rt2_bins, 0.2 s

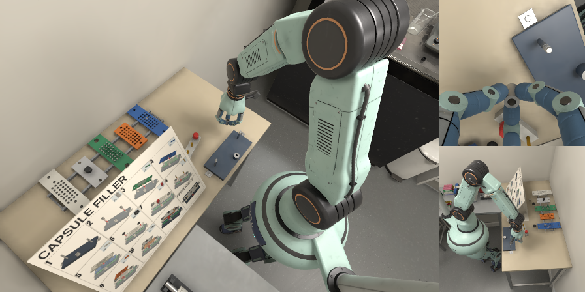R 127 -373 110, 1 0 -100, 27 96 0, 10, tips 0 -13 146, 11 6 146, -12 7 147. Base. Camera 335 93 812, -19 -45 -87, -98 17 13

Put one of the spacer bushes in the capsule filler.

0 100 142 132 128 128 128 255 128 128 128 128 130 128 128 128 128 128 128 128
